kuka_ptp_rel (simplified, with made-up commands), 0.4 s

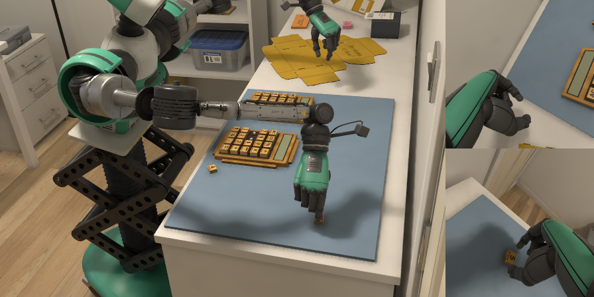R joints 114 25 -117 64 77 -94 123, 655 -272 46, 0 1 -100, 8 -100 -1, 19, tips 15 23 124, 16 70 126, 6 44 74, -10 40 66, -22 39 60. L joints 105 80 -82 93 105 -65 -23, 556 384 144, -1 0 -100, -82 57 1, 15, tips 15 -26 124, 15 -68 126, 6 -43 74, -10 -41 65, -21 -39 60. Torso joints 157. Base. Camera 803 -1206 844, -31 78 -55, 95 31 -9

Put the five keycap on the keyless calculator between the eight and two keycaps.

R: PTP_REL {A1 -1.76, A2 0.00, A3 -0.03, A4 0.01, A5 -1.05, A6 1.41, A7 1.39}
R: GRIP(14.3)
R: SET_thumb({thumb_x -0.1, thumb_y 4.6, thumb_z 0.0})
R: SET_index({index_x 0.1, index_y -5.1, index_z 0.0})
L: PTP_REL {A1 0.01, A2 0.07, A3 0.02, A4 0.07, A5 0.01, A6 0.00, A7 0.00}
L: GRIP(14.8)
